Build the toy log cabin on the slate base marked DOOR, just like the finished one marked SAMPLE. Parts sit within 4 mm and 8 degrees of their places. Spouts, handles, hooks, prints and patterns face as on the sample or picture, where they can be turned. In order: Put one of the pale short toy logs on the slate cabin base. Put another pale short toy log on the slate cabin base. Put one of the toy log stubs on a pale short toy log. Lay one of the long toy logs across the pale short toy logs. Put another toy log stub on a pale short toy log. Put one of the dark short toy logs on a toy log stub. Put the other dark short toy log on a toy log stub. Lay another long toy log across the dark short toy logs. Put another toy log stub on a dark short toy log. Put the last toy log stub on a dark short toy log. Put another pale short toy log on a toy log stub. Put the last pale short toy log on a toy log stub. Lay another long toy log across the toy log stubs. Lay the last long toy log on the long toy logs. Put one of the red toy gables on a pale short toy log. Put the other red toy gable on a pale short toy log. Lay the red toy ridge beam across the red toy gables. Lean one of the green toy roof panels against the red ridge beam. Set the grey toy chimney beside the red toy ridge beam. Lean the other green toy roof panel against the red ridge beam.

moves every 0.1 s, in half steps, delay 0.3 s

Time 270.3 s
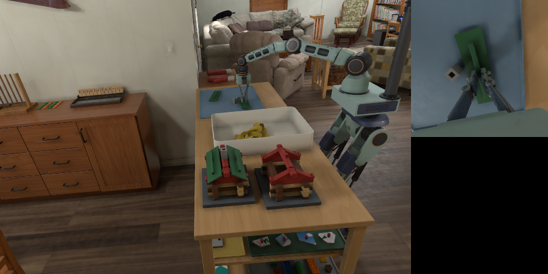C529 R550683702500600500600500506011e623588660

R511450422498500507500
R516450401498502507500
R516454390500502506500
R517454384498500504500
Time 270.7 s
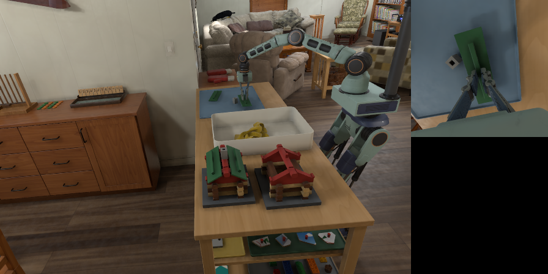C529 R552676693497600500600503507011e626577658

R517454382497498506500
R517454384497500506500
R518456386498500507500
R517460382498500507500
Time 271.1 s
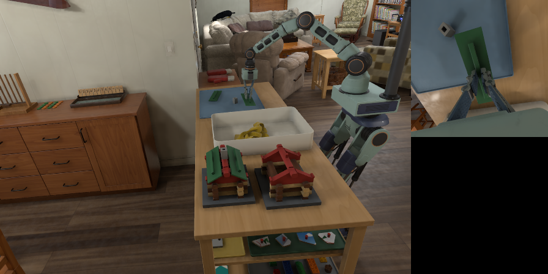C529 R555665670492600500600508506011e633555648

R517468379497500506500
R517478379497500506500
R518488380498500507500
R517492379498500507500
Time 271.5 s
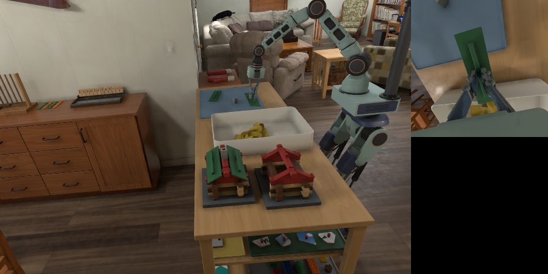C529 R560656644486599500599514506011e641539636

R517492376498500507500
R517492376498500507500
R518490377498500507500
R517490379498500507500
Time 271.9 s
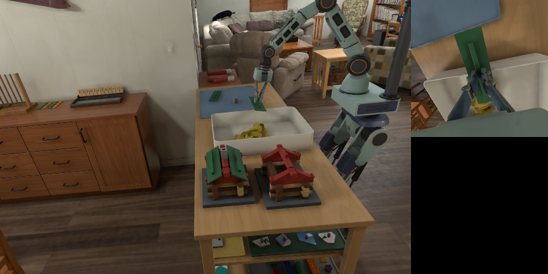C529 R564653617480598499598520505011e646531623

R517492376498500507500
R518492377500498508500
R518492377498498507500
R517492379498500507500
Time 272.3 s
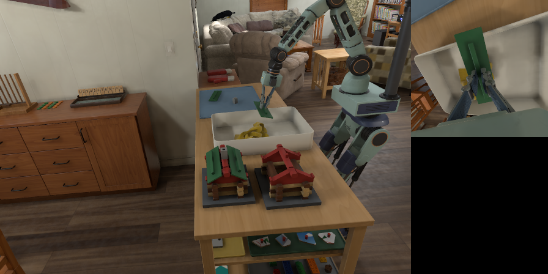C529 R568651591475597499597525505011e650527610

R517492376498500507500
R517492376498500507500
R518492377498500507500
R518492377500500508500
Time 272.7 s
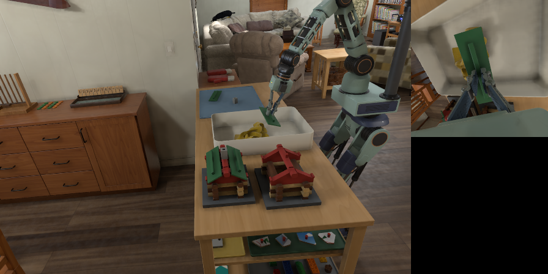C529 R573650564469595498595531506011e652526598

R518492377500500508500
R517494376498500510500
R518496374497500508500
R518498377498500507500
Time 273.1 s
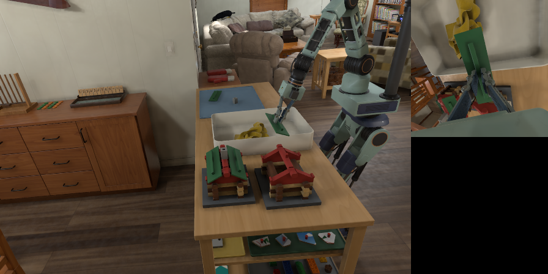C529 R577648537464593498593536505011e653527585

R518500377498500507500
R518504377498500510500
R518504377498498510500
R518506383498498507500
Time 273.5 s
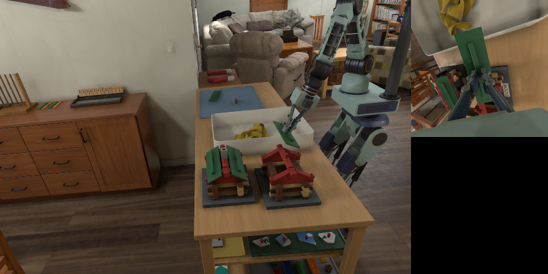C529 R582647510459591498591541505011e653532571

R515506394498500507500
R509510411498500507500
R506512431498498507500
R501512458
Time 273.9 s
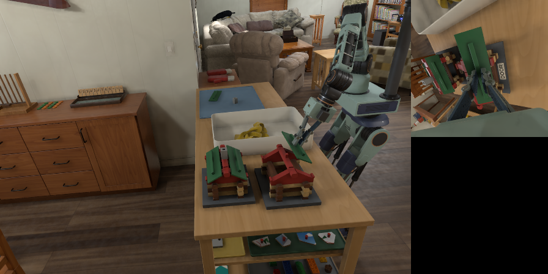C529 R586649484454589498589546505011e653542555

R499508476
R497504491499500501500
hold
hold
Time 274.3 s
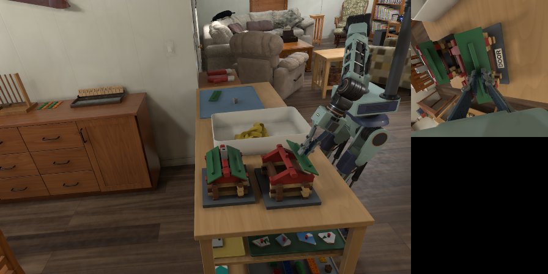C529 R587651471451587497587549505011e653550545

hold
R494508503
R489516505499498501500
R487520504
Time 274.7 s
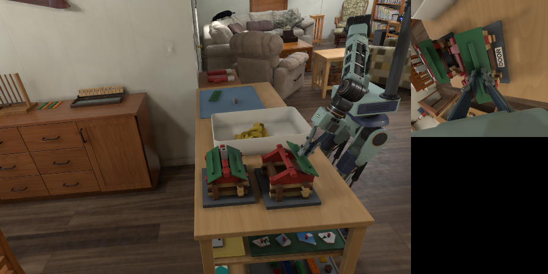C529 R587652470450587497587550505011e653551544

R489518503
R492514500
R494510500
hold
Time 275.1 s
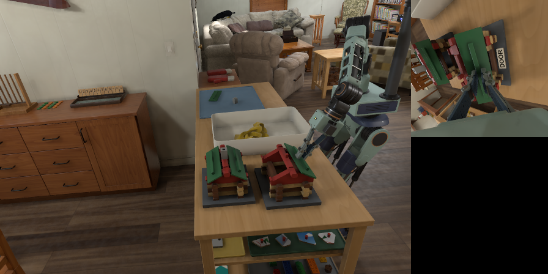C529 R585655471450586496586550505011e652552544

R500504500
R500504500499500501500
hold
hold
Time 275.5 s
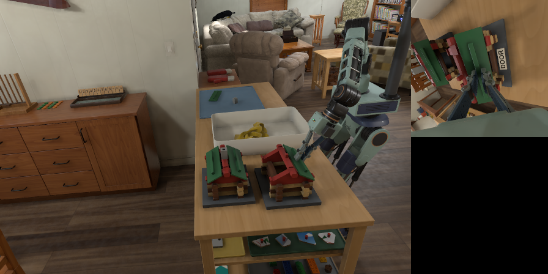C529 R584656471450586497586550505011e652554543

R500502500500500500510
hold
hold
R500502500
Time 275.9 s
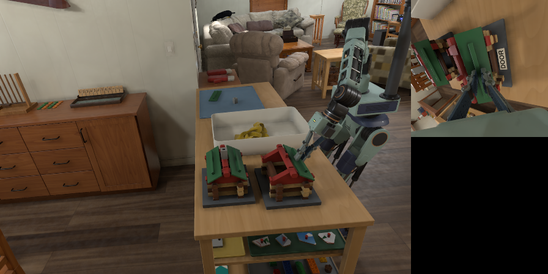C529 R584656471449586497586551505011e652554543

R500500500
R510484502
R521464510499502499500
R518452539493512498500
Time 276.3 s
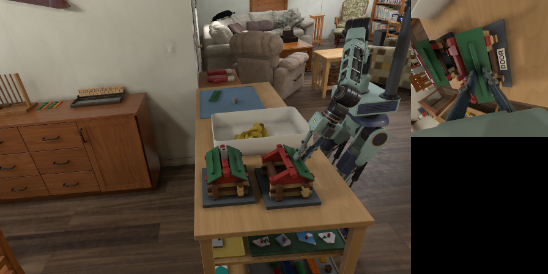C529 R584656471449586497586551505021e652554542

R506456572487524495514
R489472602486532494500
R481486618486536491500
R475496624487536493500
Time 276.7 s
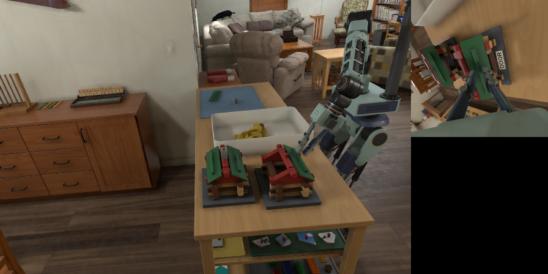C529 R587649476450586497586550498021e655548547

R472500624486536494500
R473508625486538494500
R475512624487538493500
R473514625489538494500
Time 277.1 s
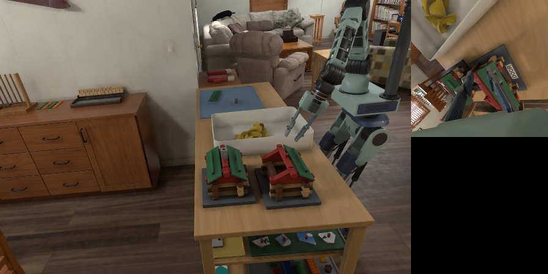C529 R582646502454589500585544470035e656536560

R473512623487536495500
R475512624487538495500
R475512624490538496500
R475512624490538496500
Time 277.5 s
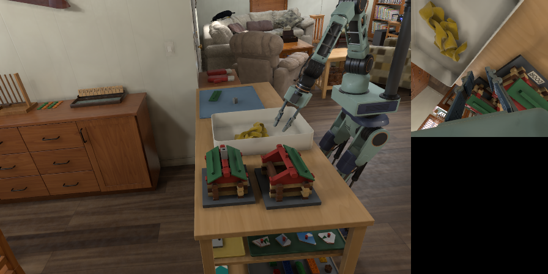C529 R576649529458591503574536443035e656530572

R475514624490538496500
R473514625490538498500
R475514627490538498500
R475512624492536497500
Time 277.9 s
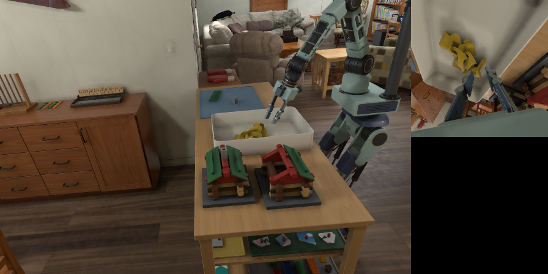C529 R570651556462592506555527421035e654528581

R475512624492538497500
R473512623490538498500
R475512624492538500500
R475512624493538498500
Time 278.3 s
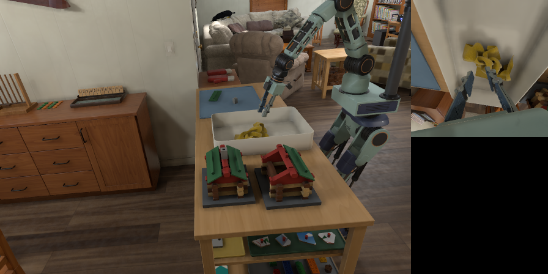C529 R564654584467594509531520407035e650528590

R475514627493540498500
R475514624494540500500
R475512624494538500500
R475512624494538500500
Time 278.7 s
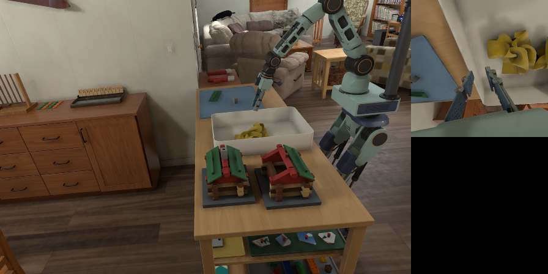C529 R558657611471595512502513401035e643531600

R475512624496538501500
R475512624497540503500e466536552
R475512624497540503500e466540554
R475514627496540501500e464548552
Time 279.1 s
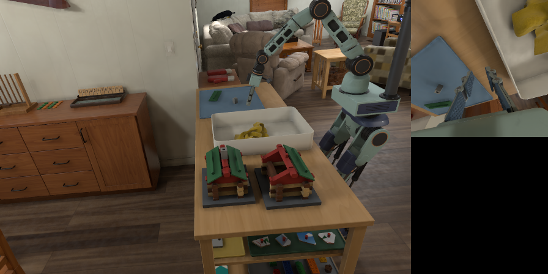C529 R552660638476596515473508404035e636536610

R475516624497538503500
R475520621497538503500
R476524620498538504500
R476530614498536504500
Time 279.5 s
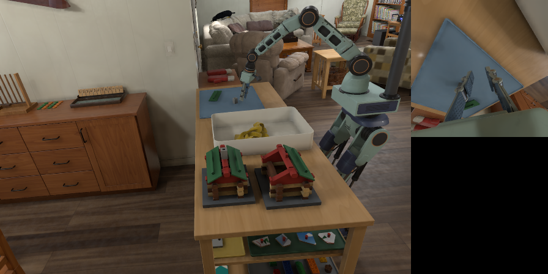C529 R545663665481596518446505416035e628546622

R478530604498534504500
R480530586498530504500
R486526563501524504500
R489520538503514503500
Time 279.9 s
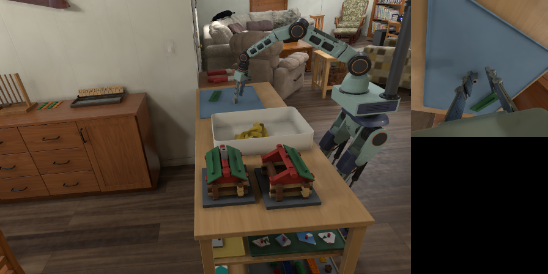C529 R540669691485597521424502435035e620561633

R492512521501508501500
R496506510
hold
hold
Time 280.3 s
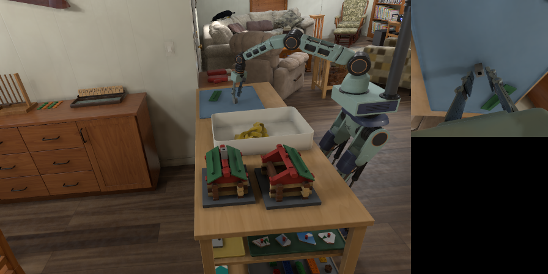C529 R537674703487597522415500447035e615576641

hold
R498516504
R497530508501500501500
R496534510
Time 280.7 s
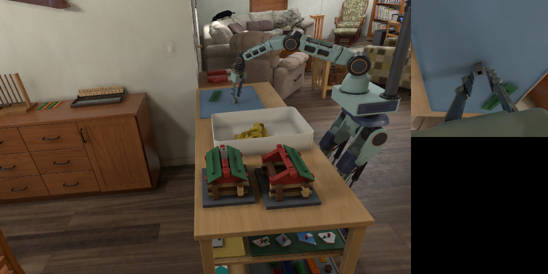C529 R537674704486596523414500448035e615578642

R496524507500500500465
R498514504
hold
hold
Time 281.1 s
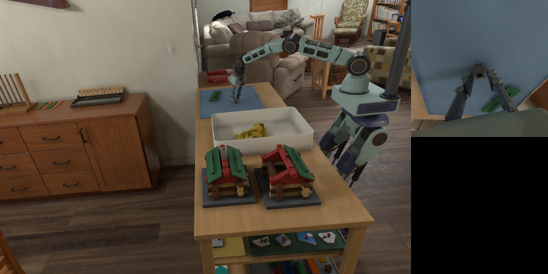C529 R536680705486596523414500448035e614582643

hold
hold
R502480490500498500500
R503462475500496500500
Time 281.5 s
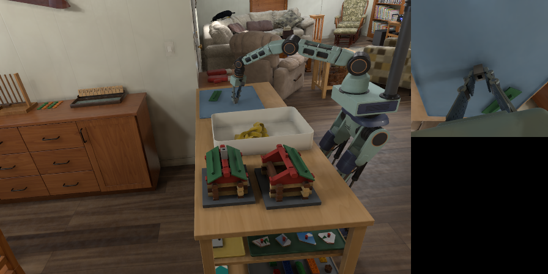C529 R536681706486596523414500448025e614584643

R505452445500492500500
R510456418499488499500
R513456396499486496500
R515458386499486496500
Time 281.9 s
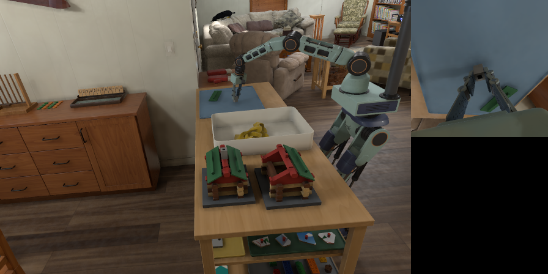C529 R536676702485596523416500446025e615578641

R515464380497486497500
R514470379497484497500
R515474377497484497500
R515476377497484497500
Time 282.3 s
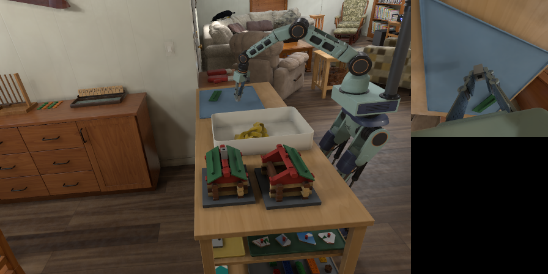C529 R540667679484596521422501438025e618560629

R515478377497484497500
R515478377499484499500
R515478374499484499500
R515476377499484499500
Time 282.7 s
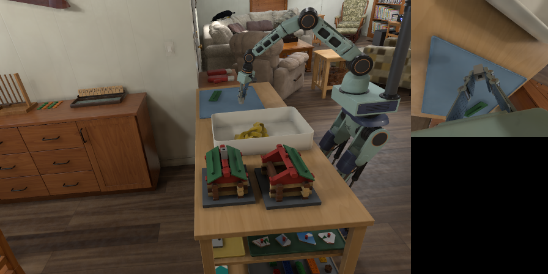C529 R544661652482597518430501428025e625547615

R514478376499484499500
R514478376499484499500
R515480377499486499500
R517480376499486499500
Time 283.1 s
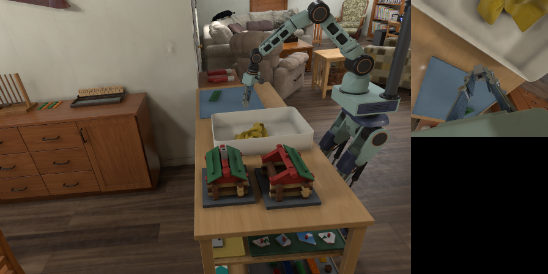C529 R547656625481597515440501420025e632539603

R515480377499484499500
R514480376499484499500
R515480377499484499500
R517480376497484500500
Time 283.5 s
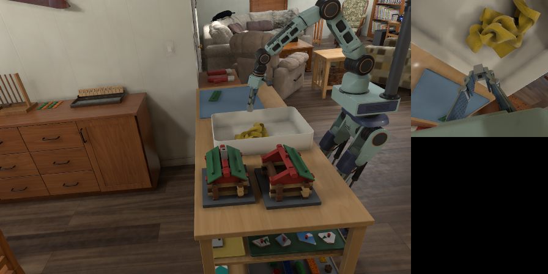C529 R551651598480597513449501414025e638535593

R515480377499484501500
R514480376500484500500
R515480374500484500500
R515480374499484501500
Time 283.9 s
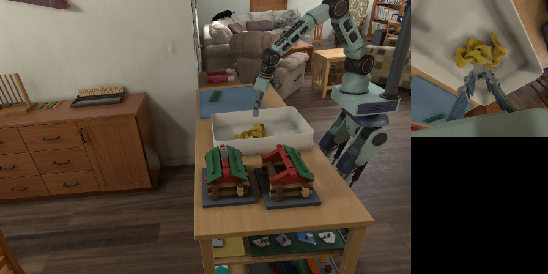C529 R555647571479597509460500408025e643534584

R517480376499484501500
R517480376499484501500
R514480376499484501500
R515482377499484501500
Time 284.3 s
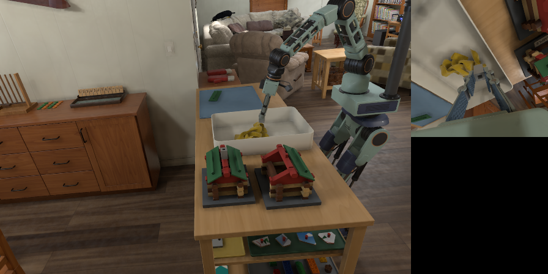C529 R559642544477597507471500404025e645535575

R515482377500484500500
R517482376500484503500
R515486374500484503500
R515490374500484503500
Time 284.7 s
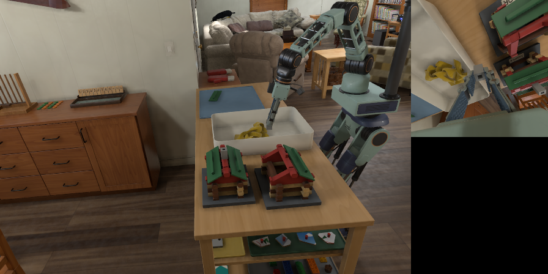C529 R563638517476597504483500401025e646539565

R514496381499484501500
R514502390499486501500
R510506410500488503500
R508510431500490503500
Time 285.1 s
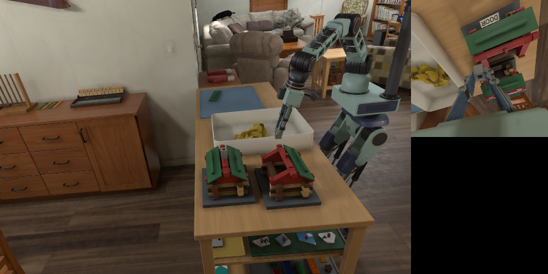C529 R567635489475597502495501400025e644549553

R507510455497492503500
R502510476
R499504490
R500502497500498500500
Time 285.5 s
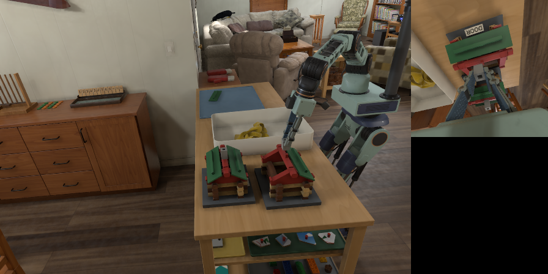C529 R570637471474596500503501400025e643564541

hold
hold
R500512500499500499500
R499524501499500496500
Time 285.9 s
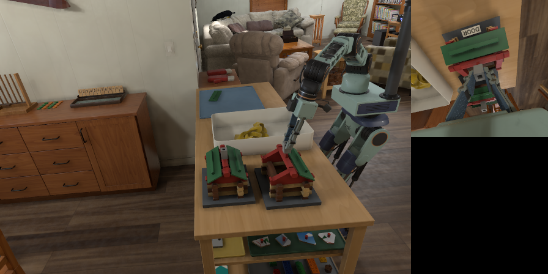C529 R570638469473596499505500400025e643567540

R499530501
R500526500
R500520500
R500512500
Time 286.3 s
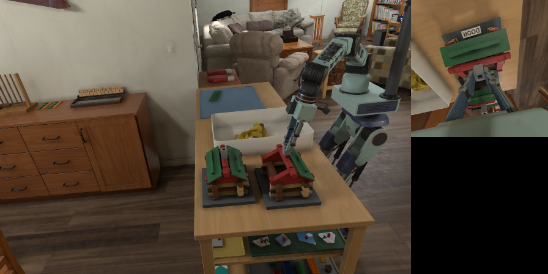C529 R570641470475597499505500400025e642567540

R500508500
hold
hold
R500504500500500500517
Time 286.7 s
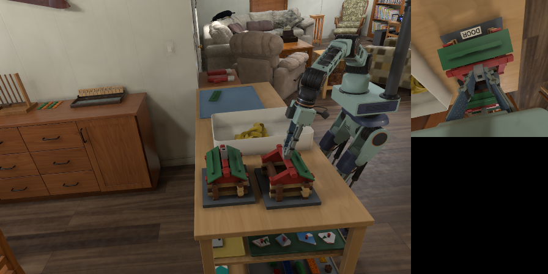C529 R570645470475597498505500400025e641568539

hold
hold
hold
hold
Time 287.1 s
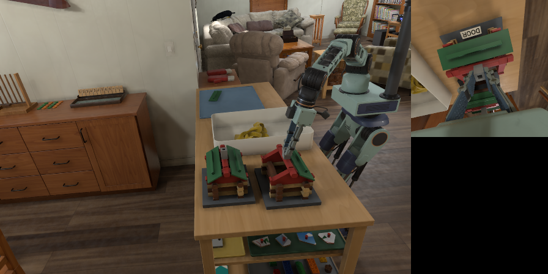C529 R570645470474597498505500400027e642568539

hold
R503488500
R508468500
R510448513500504500500
R504436533497512500500
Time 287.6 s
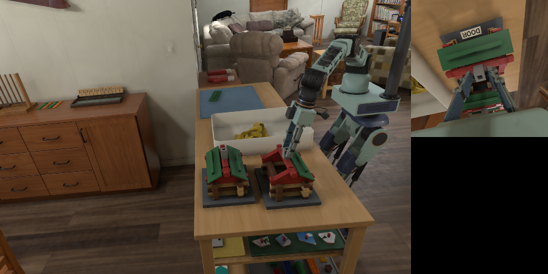C529 R570645470475597498505500400042e642568539

R490448562496520498481
R471476591493528498500
R457500608493532498500
R452510615493534498500
